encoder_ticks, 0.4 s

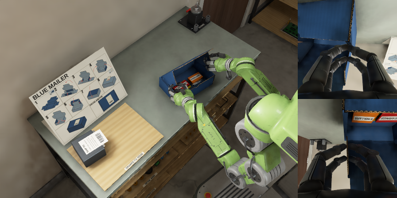R joints -17 -22 37 106 9 -80 -54, 569 -112 147, 82 0 -58, -2 100 -2, 2, tips 18 -9 144, 18 9 144, -18 9 144, -18 -9 144. L joints -3 -31 34 104 33 -54 -89, 557 119 107, 85 -27 -45, 25 96 -10, 0, tips 17 6 145, 18 -4 146, -18 -5 145, -18 8 145. Torso joints 739. Base. Camera -70 756 1338, 44 -33 -83, -60 -80 0
1859,1797,2468,3254,2145,1136,1438,2,18,-9,144,18,9,144,-18,9,144,-18,-9,144,2018,1700,2437,3229,2419,1431,1034,0,17,6,145,18,-4,146,-18,-5,145,-18,8,145,739,0,0,2048

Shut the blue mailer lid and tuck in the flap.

1908,1735,2561,3325,2289,971,1397,9,18,-14,144,18,14,144,-18,13,144,-18,-14,145,2019,1702,2434,3223,2423,1429,1031,0,18,-14,133,18,28,124,-18,22,127,-18,-21,127,739,0,0,2048
